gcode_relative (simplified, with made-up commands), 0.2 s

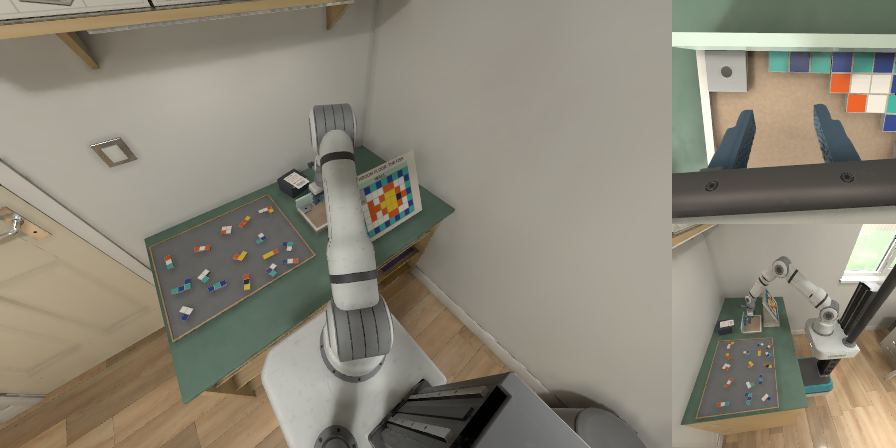R 636 -270 87, 20 2 -98, 11 -99 0, 51. Base. Head -36 51. Camera -15 106 827, 51 -37 -78, -58 -81 0

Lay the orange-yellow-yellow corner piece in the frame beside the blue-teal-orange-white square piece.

G91 G1 X-3.4 Y58.9 Z-0.1 A-0.1 B1.8 C4.6 S50.7
